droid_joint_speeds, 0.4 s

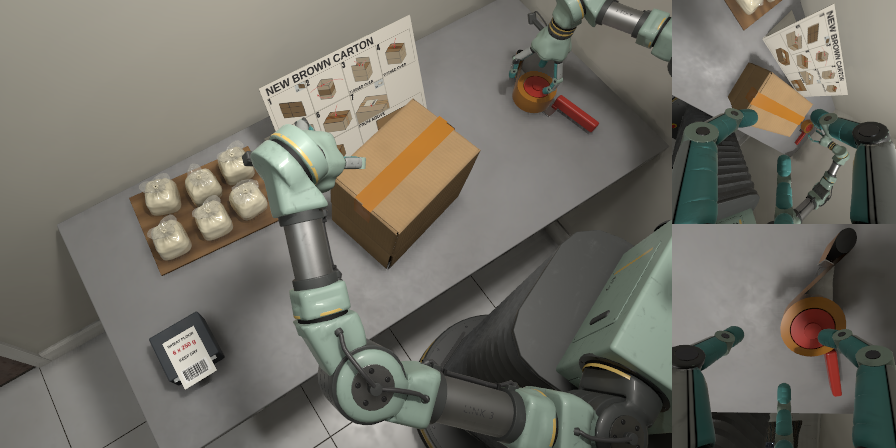R joints 77 71 -86 70 -116 96 -66, 465 -574 132, 1 7 -100, -83 -56 -5, 90, tips 0 -58 147, 44 25 147, -44 26 147. L joints 112 31 -83 67 -95 103 -18, 604 125 489, 18 -51 -84, 85 -35 40, 68, tips 0 42 147, 36 -21 147, -37 -21 146. Torso joints 419. Base. Camera 317 469 1252, 25 -32 -92, -79 -61 0

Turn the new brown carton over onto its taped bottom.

[0.07, -0.09, 0.19, 0.27, 0.22, 0.15, 0.43, 0.51, 0.000, 0.027, 0.000, -0.011, -0.006, 0.000, 0.008, -0.006, 0.000, -0.33, 0.11, 0.03, 0.21, 0.08, -0.18, -0.05, 0.54, 0.000, 0.000, -0.001, 0.004, -0.004, 0.003, -0.003, 0.000, 0.003, 0.000, 0.000, 0.000, 0.000]
